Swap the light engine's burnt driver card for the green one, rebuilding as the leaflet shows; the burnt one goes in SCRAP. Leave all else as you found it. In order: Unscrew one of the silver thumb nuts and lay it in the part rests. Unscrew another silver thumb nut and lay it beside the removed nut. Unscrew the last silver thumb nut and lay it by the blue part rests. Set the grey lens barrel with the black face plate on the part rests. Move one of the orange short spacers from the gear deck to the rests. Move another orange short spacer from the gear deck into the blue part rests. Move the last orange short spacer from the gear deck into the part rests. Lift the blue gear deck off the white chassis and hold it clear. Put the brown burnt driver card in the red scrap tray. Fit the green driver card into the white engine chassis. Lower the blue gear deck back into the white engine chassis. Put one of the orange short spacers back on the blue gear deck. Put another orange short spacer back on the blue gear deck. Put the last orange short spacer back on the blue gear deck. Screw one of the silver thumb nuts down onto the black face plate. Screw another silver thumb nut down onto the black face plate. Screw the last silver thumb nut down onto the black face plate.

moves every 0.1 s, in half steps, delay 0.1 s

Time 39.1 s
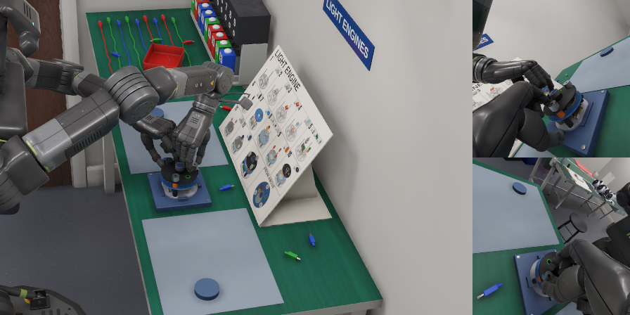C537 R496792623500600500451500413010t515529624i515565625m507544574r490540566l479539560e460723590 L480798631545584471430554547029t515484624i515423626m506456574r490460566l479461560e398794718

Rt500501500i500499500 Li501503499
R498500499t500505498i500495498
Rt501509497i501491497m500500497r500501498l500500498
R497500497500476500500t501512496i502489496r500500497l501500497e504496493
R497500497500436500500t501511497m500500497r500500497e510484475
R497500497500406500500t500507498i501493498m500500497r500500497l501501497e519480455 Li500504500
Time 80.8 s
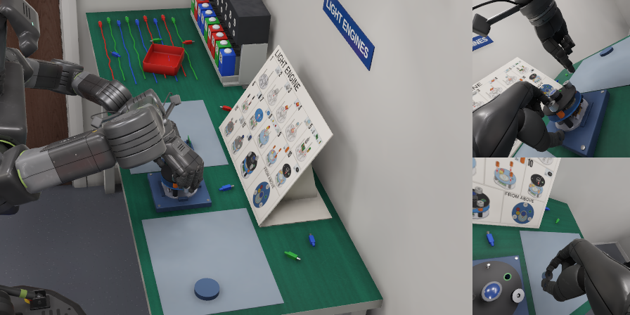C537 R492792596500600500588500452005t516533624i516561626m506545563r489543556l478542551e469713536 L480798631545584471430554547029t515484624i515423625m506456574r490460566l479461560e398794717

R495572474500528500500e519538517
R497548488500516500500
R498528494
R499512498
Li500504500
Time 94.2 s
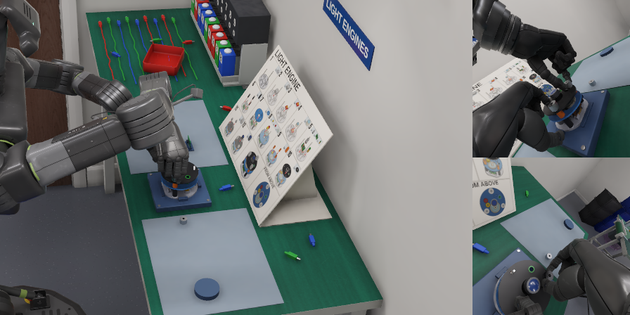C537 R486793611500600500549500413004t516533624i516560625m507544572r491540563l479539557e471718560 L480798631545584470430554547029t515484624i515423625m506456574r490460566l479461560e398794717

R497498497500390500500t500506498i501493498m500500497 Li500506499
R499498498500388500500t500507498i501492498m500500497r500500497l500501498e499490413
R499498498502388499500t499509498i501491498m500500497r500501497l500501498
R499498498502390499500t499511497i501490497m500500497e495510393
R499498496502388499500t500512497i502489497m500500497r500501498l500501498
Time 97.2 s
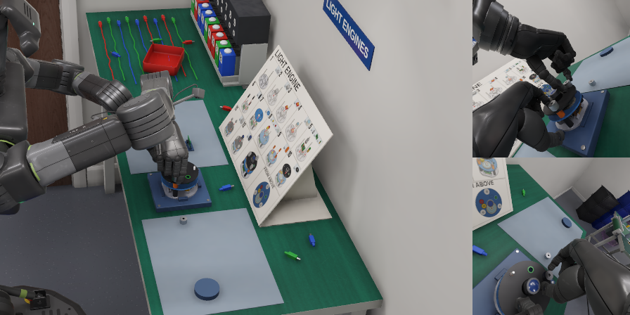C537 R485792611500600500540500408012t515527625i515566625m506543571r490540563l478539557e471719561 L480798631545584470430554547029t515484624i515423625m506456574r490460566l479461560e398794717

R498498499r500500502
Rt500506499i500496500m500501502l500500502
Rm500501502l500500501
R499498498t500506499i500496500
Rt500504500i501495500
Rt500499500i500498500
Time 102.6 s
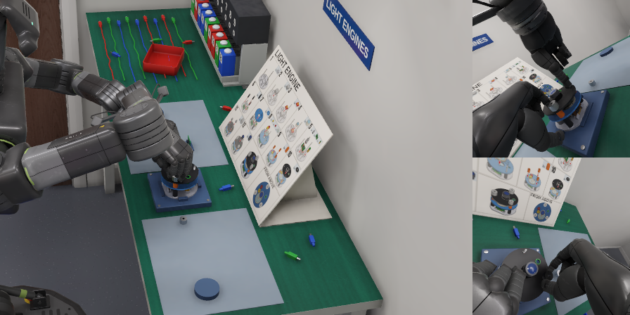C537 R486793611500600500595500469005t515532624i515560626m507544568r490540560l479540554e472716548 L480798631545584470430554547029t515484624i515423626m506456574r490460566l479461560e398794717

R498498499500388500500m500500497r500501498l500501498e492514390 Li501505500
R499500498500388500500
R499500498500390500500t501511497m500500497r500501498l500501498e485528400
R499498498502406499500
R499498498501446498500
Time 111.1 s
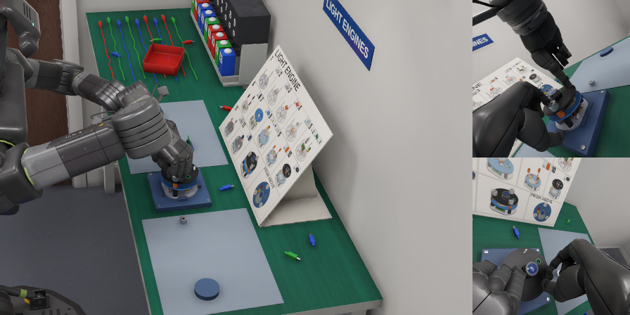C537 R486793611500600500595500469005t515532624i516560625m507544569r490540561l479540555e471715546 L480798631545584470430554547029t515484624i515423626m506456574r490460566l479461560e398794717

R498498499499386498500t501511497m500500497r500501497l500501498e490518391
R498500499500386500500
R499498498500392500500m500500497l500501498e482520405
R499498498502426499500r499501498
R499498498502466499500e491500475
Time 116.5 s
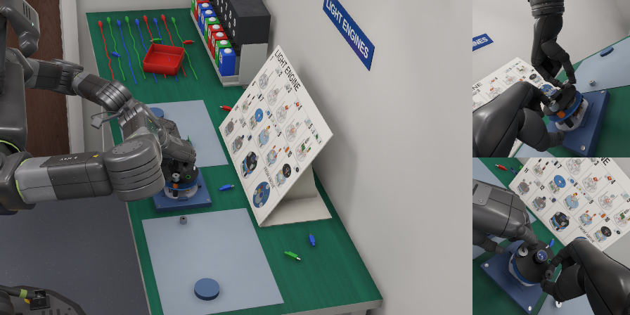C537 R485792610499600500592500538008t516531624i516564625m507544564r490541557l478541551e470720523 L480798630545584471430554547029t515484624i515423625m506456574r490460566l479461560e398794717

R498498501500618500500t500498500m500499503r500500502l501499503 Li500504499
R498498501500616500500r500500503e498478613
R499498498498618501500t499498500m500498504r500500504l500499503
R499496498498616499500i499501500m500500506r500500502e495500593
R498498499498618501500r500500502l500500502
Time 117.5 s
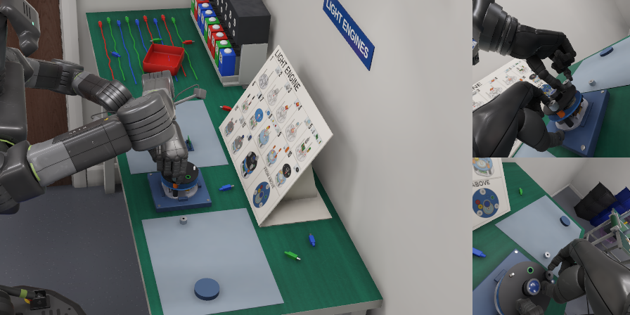C537 R485792611500600500537500407011t515528624i515566625m506542573r490541563l478540557e472720561 L480798631545584471430554547029t515484624i515423625m506456574r490460566l479461560e398794717

Rm500501501r500500502l501500501
hold
Rt499504500i500497500l501499502
Rt499505500i500496500
Rt500505500i501496500 Li500506500
R499498498500498500500t500505500i500495500
Rt501500500i500495500e497494503
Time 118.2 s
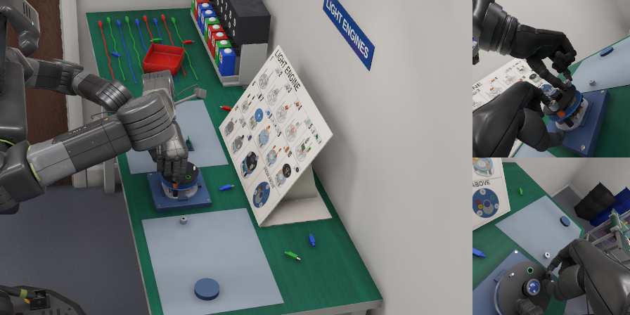C537 R485792611500600500537500407006t515532625i515563625m506543574r490541566l479539560e472720561 L480798631545584471430554547029t515484624i515423625m506456574r490460566l479461560e398794717

Rt500504499i500497499
R499500498500486500500t501508497i501494497m500500498r500500498l500500498
R499500498500448500500t501513496i502490496m500500497r500500497
R499498498500408500500l501500497
R499498496502388499500m500500497r500500497e499478430
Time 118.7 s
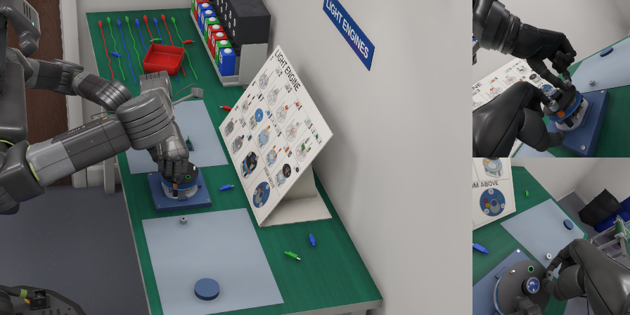C537 R486793611500600500550500413004t515533624i515561625m506544573r490541564l479539558e471718560 L480798631545584470430554547029t515484624i515423626m506456574r490460566l479461560e398794717

R499498498502384499500m500500497r500500497l501501498
R499498498500384500500m500500497l500500498
R499498498499384498500m500500497r500500497l500500498e496504397
R499498498499384498500
R499498498500384500500m500500497r500501497l500501498e489522385
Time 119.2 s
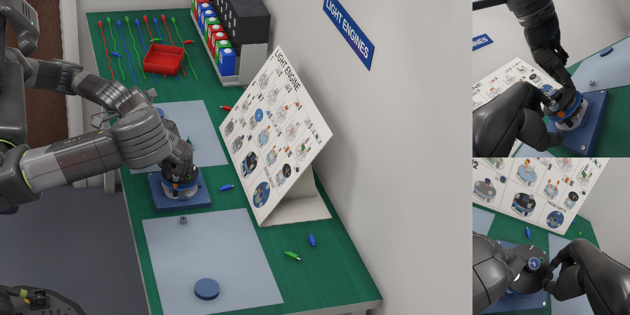C537 R485792611500600500600500494004t515533624i516561625m506544568r490541560l479540555e471716539 L480798631545584471430554547029t515484624i515423626m506456574r490460566l479461560e398794717

R499498498500386500500
R499498498502398499500m500500497r500501498l500501498e480516414
R499498498502436499500
Li501504499
Rm500501498r499501499l500501499
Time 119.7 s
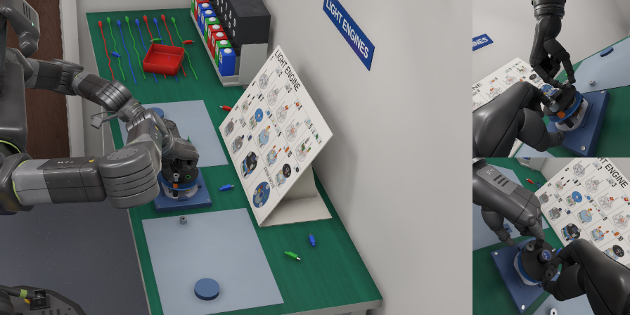C537 R486792610500600500569499572004t516534624i516561625m506544564r490542557l478541552e468720517 L480798630545584471430554547029t515484624i515424626m506456574r490460566l479461560e398794717

R500498500
Rt500510497m500501499
Rt500505499i500496499
Rt500499500i500501500m500499501r501499500l500499500
R498498501500528500500e510510514 Li501505500
R498498499500570500500t500499500i500502500
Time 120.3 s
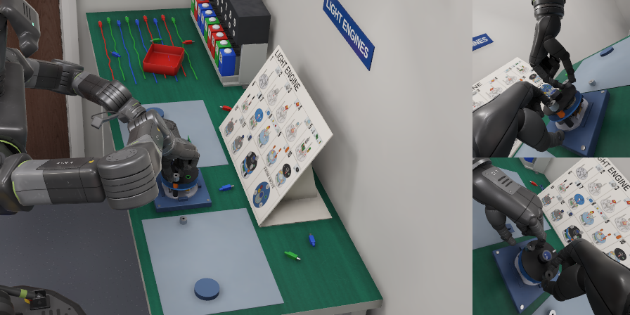C537 R486792610500600500569500572006t515532625i516562625m506544563r490542556l478541551e468720517 L480798631545584471430554547029t515484624i515423625m506456574r490460566l479461560e398794717

R498498501500604500500t500498500i500502500
R498498501500616500500i500502500e518478609
R498498501500618500500i500501500
R498498501500618500500t500498500m500500503r499500503l501500501e503478617 Li500504500
R499498498498618501500m500500506r500499504l501499505e496480613
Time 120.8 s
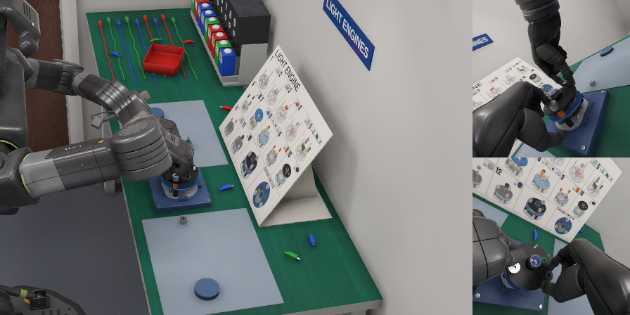C537 R486792611500600501600500492010t515530625i516565625m506544563r491541556l478541551e472718535 L480798631545584471430554547029t515484624i515423625m506456574r490460566l479461560e398794717

R499498498498618501500m500499506r499501505
R498498499498618501500t500499500i499501500m500500503r500499505l500499503e497510588
R498500499498618501500m500500502r500499504l500500502e496514576
R498498499498588501500m500500502r500499503l500500502e492504554
R499498498500544500500r500500502
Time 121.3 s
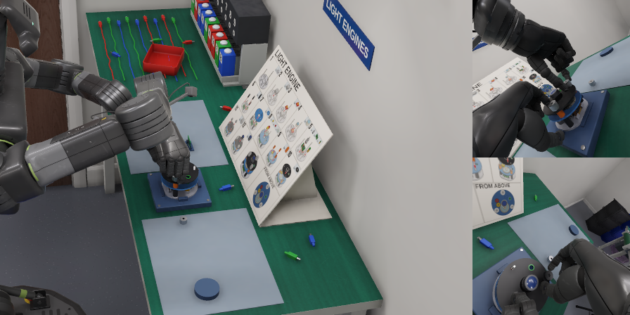C537 R486792611500600500547500412012t515528625i515566625m506543570r490540564l478540557e471718559 L480798631545584471430554547029t515484624i515423625m506456574r490460566l479461560e398794717

Rm500500502r500500502l500500502
Rm500500502
R498498499500500500500m500500502
Rm500500502
Rl501499501
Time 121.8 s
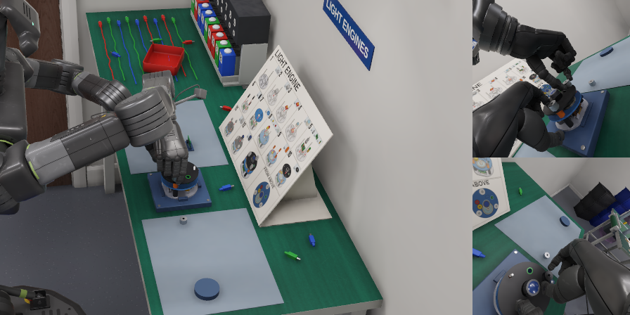C537 R485792611500600500537500407012t515528625i515566625m507543573r490540566l478540559e471718562 L480798631545584471430554547029t515484624i515423625m506456574r490460566l479461560e398794717

Rt500504500i500497500m500501502
Rt500506500i500496500
Ri501496500 Li501505500
Rt500505500i501495500
Rt500501500i500499500
Rt500505498i500495498m500500499r500500499l500500499
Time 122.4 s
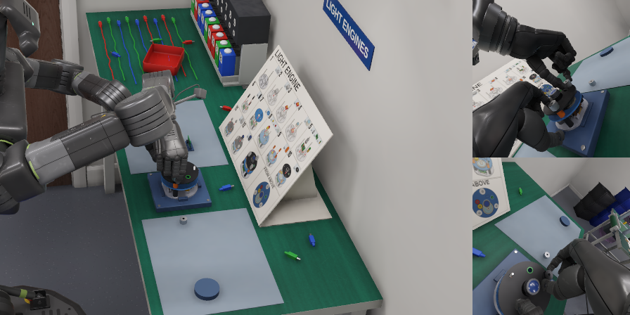C537 R485792611500600500537500407006t515532625i516563626m507544575r490540566l479539560e470718562 L480798631545584471430554547029t515484624i515423626m506456574r490460566l479461560e398794717

R499500498500488500500t501510497i501491497m500500497r500500497l500500498
R501500498500450500500t501512496i502489497l501500497 Li500505499
R501498498502410499500m500500497r500500497
R499498498502388499500m500500497r500500497l501501497e497476437
R499498498499384498500m500500497r500500497
R499498498499382498500m500500497r500500497l500500498
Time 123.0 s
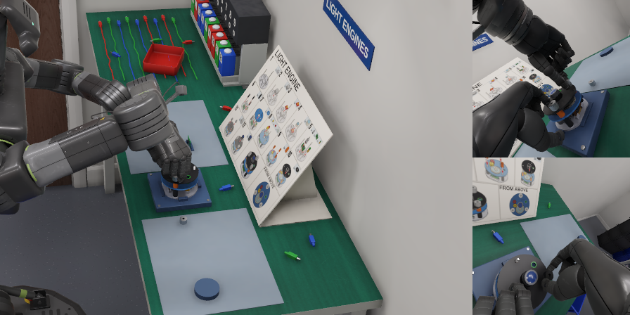C537 R486792611500600501577501437004t515533624i516561625m507544571r490540562l479539556e471715554 L480798631545584471430554547029t515484624i515423625m506456574r490460566l479461560e398794717

R499498498500384500500m500500497r500500497l500500498e500506394
R499498498500382500500
R499498498500384500500m500500497r500501498l500501498e491524386
R499500498502386499500
R499498498502394499500m500500497r499501498e482520412
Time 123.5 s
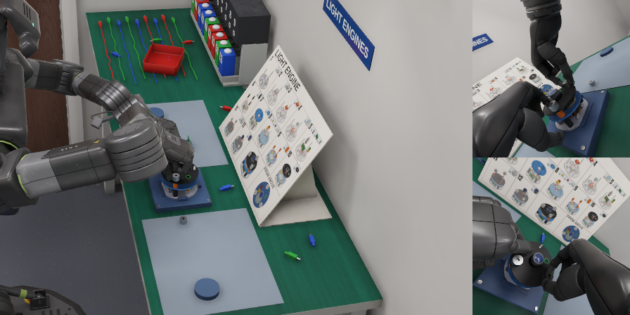C537 R485792611500600500595500531005t515533624i516561625m507544566r491540558l479540553e470716529 L480798630545584471430554547029t515484624i515423625m506456574r490460566l479461560e398794717

R499498498502430499500e484504450
Rm500501498r499501499l500501499
Li501504500
R500498500500500500500
Rr500502499l500501499
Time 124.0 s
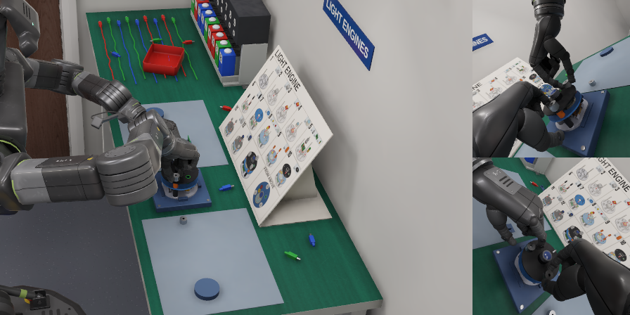C537 R486792611500600501568499573005t516533624i516561625m507545563r490541557l478541551e467718517 L480798630545584471430554547029t515484624i515424625m506456574r490460566l479461560e398794717

Li501504500
hold
Rt500506499i500495499
Rt500501500i500501500r500499500l500499501
R498498501500524500500t500499500e509510510
R498500499500564500500t500499500i500502500
R498500501500598500500t500498500i500502500
R498496501500612500500t500497500i500503500
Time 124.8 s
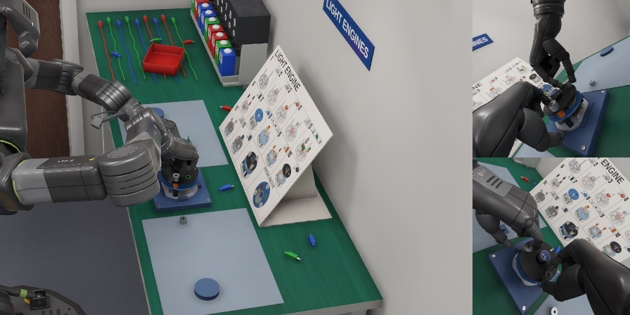C537 R486792610500600500580500560008t515531625i516563625m507545563r490542556l478541551e469719520 L480798631545584471430554547029t515484624i515423625m506456574r490460566l479461560e398794717

R498496501500616500500i500502500e512480617 Li500504500
R498498501500618500500m500499502r500499502l501500501
R498498501498620501500m500499505r500499504e502490613
R498498499498620501500m500498507l501498505e496494605
R497498497498618501500t500499500m499499507r500499506l500499504e492498591
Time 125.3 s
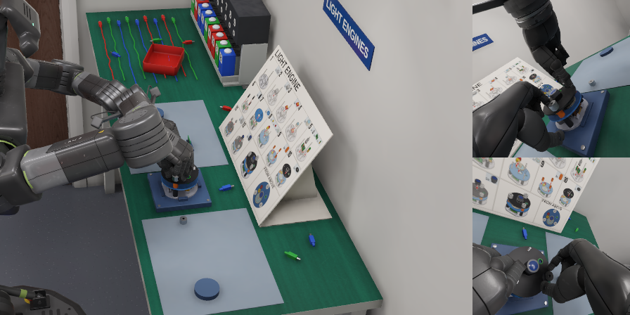C537 R486792611500600501594501466011t515529625i516565625m507544565r490541558l478541552e472716546 L480798631545584471430554547029t515484624i515423626m506456574r490460566l479461560e398794717

R497500497500618500500m499501504
R499498498500596500500i499500500m499501503r500500504l500500502
R499500498500554500500m500500502r500500502
R499498498m500500502r500500502l501500502
Rm500500502
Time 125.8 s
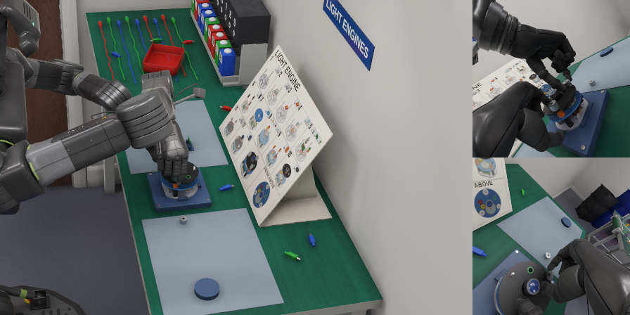C537 R486792611500600501537500407012t515528625i515566626m506544572r490540564l478540557e471718561 L480798631545584470430554547029t515484624i515423626m506456574r490460566l479461560e398794717

Rl500500502
Rt500503500i500497500
Rt500506500i501494500l500499501
hold
R499498496t499506500
Rt500502499i500496499
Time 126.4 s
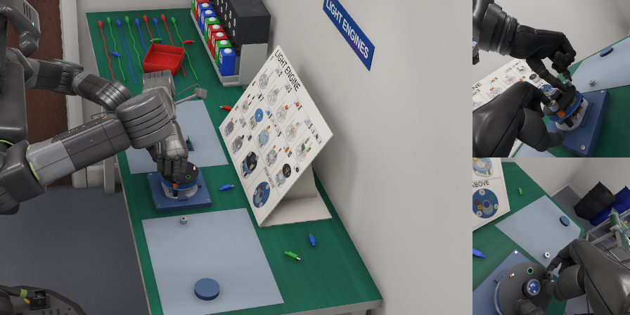C537 R486792611500600501536500407006t515532625i516563626m506544574r490540566l478539560e471719561 L480798631545584471430554547029t515484624i515423626m506456574r490460566l479461560e398794717

Rt501506498i501492498m500500499r500500499l501500499
R499500498500494500500t501511496i502489496m500500497r500500497l501500497
R499500498500458500500t501513496i502488496e496486487
R499498498500416500500i501488496m500500497r500500497l501500497
R497498497500390500500t500510497i501490497m500500497r500500497l501501497
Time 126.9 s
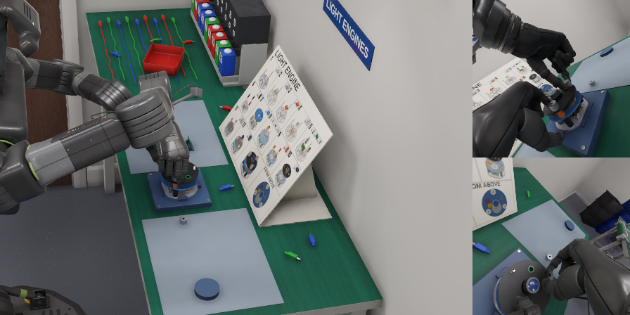C537 R486792611500600500553500415004t516533624i516561625m506544572r490540563l479539557e471718560 L480798631545584470430554547029t515484624i515423626m506456574r490460566l479461560e398794717

R497498497500384500500t500509498i501491498m500500497e500484423
R499498498500384500500t500510497i502490497m500500497r500500497l500500498
R499498498500382500500t499511496i502488496m500500497r500501497l500500498e498498395 Li501505499
R499498498502384499500t499512496m500500497l500500498
R499498496502384499500m500500497r500501498l500501498e491522384
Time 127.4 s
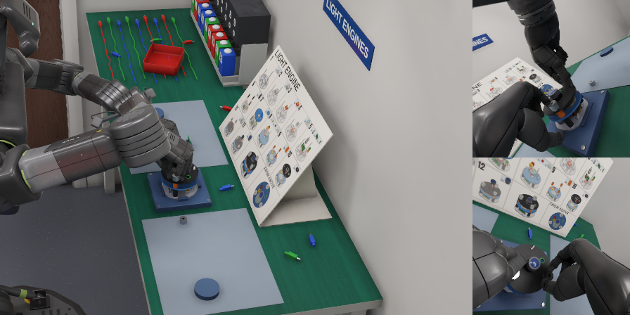C537 R486792611500600500600500499004t516533624i516560625m506544567r490540559l479540553e471714541 L480798631545584471430554547029t515484624i515423625m506456574r490460566l479461560e398794717

R499498496502386499500m500500497
R499498498501390498500r499501498l500501499e481520408
R499498498501422498500m500501498l500501499
R499496498502464499500
Rr500502499
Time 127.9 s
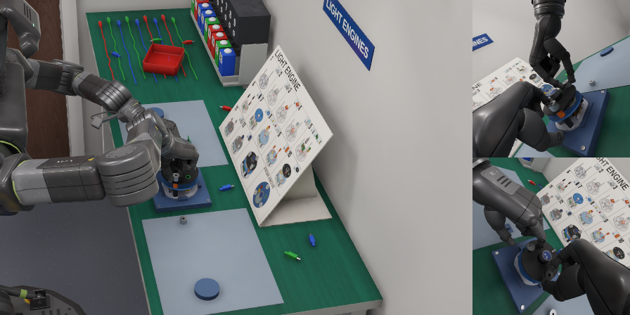C537 R485792611501600500568499573005t516533624i516561625m506545563r490541556l478541551e468719518 L480798631545584471430554547029t515484624i515423625m506456574r490460566l479461560e398794717

R500498500
hold
Rt499507498i501493498 Li500505500
Rt500501500i500499500r500499500
R499498498500516500500t500499500i500501500
R499498498498556501500t500499500i500502500e515504533
R498498499498592501500t500498500i500502500
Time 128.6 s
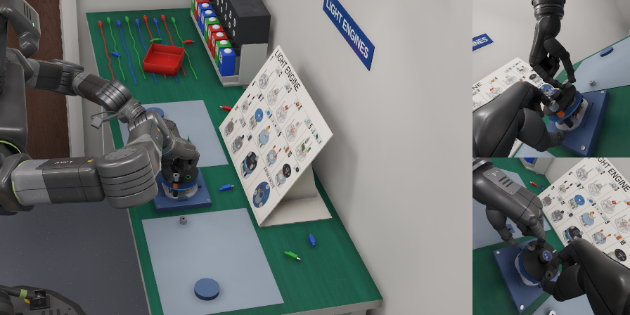C537 R486792610500600501570499572007t516532625i515562626m506545563r490542556l478541551e467719517 L480798630545584471430554547029t515484624i515423625m506456574r490460566l479461560e398794717

R498498501500612500500t500498500i500502500e519482600
R498498501500618500500t500497500i500502500 Li501504500
R500498500500620500500m500501503r500499502l501498502e508482618
R498498501500620500500t499498500m500499507r500499506l500498505
R498498499498618499500t499499500m500499504r500499505l500499504e498496606
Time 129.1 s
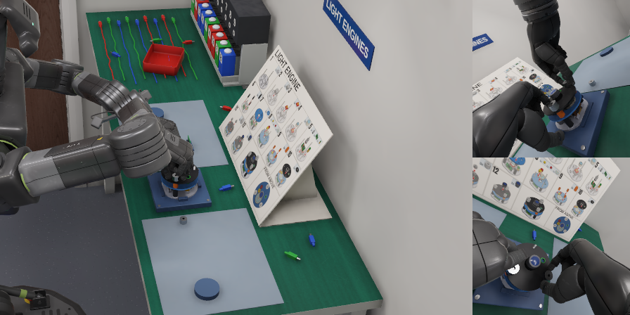C537 R486792610499600501599501489012t516529624i515565626m506545563r490542556l478541551e471716539 L480798631545584471430554547029t515484624i515423625m506456574r490460566l479461560e398794717

R498498499498620501500m500499506l500500503e492498600
R499498498498618501500m500499505r500500502l500501503 Li500504500
R498498499500604500500r500500502
R499498498500564500500m500500502r500500502l500500502
Rm500500502r500500502
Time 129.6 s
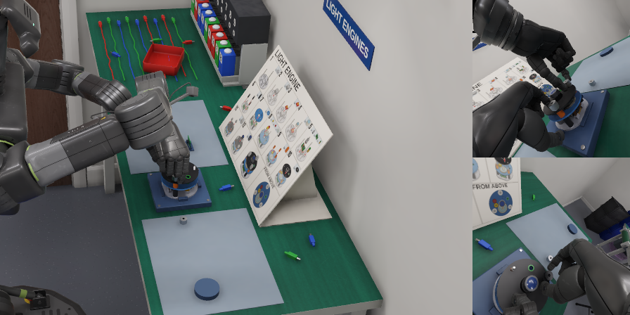C537 R485792611500600500545500411012t515528624i515566626m506543572r490541562l478540557e471718560 L480798631545584470430554547029t515484624i515423626m506456574r490460566l479461560e398794717

Rr500500502l501500501
Rr500500502l501500501 Li500504499
Rt500501500i500498500l501499501
R498500499t500505500i500494500l500499501
Ri500494500r500500501
Rt500505500i501493500
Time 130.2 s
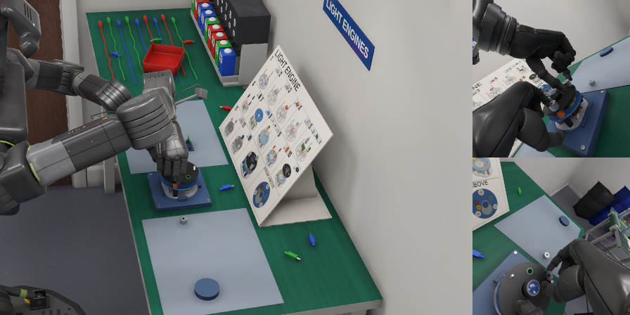C537 R486792611500600500536500407009t515529625i516564626m507543574r490541565l479539559e471719561 L480798631545584471430554547029t515484624i515423625m506456574r490460566l479461560e398794717

Rt500505500i500498499
Rt500504499i501494498 Li501505500
R499498498500498500500t500508497i501489496m500500497r500500498l500501498
R499500498500466500500t501511496i502486496r500500497l501500497e495484489
R499498498500424500500m500500497l501501497
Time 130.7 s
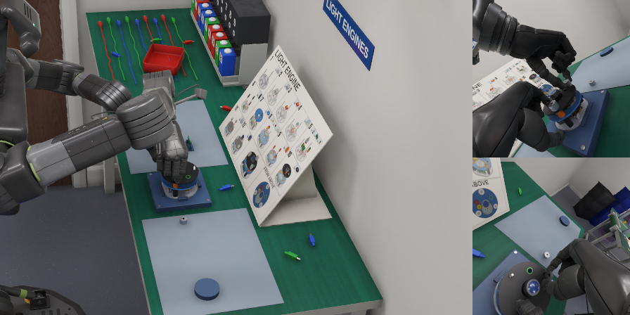C537 R486792611500600500537500407004t515533624i515561626m507543573r490541565l478539559e471719561 L480798631545584471430554547029t515484624i515423625m506456574r490460566l479461560e398794717

R497498497500392500500i502487496m500500497r500500497l501501497
R499498498500382500500m500500497r500500497
R499498498500380500500m500500497l500500498e500488409
R499498498502382499500m500500497r500500497l500500498
R498498499502384499500e496510389
